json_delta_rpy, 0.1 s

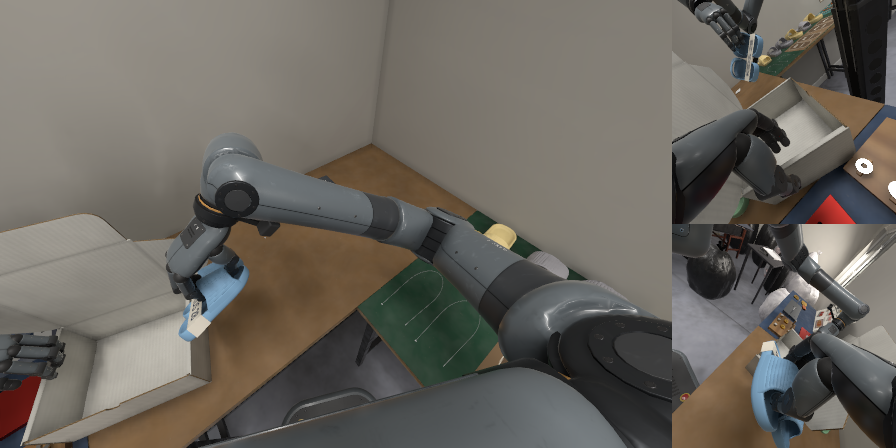R 356 150 1088, 0 1 -100, -43 90 0, 25, tips 17 25 123, 25 66 124, 6 68 123, -15 72 120. L 312 532 947, -7 -5 -100, -18 98 -4, 45, tips 17 -16 124, 26 -77 125, 6 -78 125, -15 -78 121. Base. Head -12 50. Camera 125 -16 1477, 63 -13 -77, -21 -98 0

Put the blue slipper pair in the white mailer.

{"right": {"grip": 0.10}, "left": {"position": {"x": -0.5, "y": -0.9, "z": -7.0}, "grip": 0.36, "thumb": {"thumb_x": 0.0, "thumb_y": -1.2, "thumb_z": 0.0}, "index": {"index_x": 0.0, "index_y": 1.3, "index_z": 0.0}, "middle": {"middle_x": 0.0, "middle_y": 1.3, "middle_z": 0.0}, "ring": {"ring_x": 0.0, "ring_y": 1.3, "ring_z": 0.0}}}
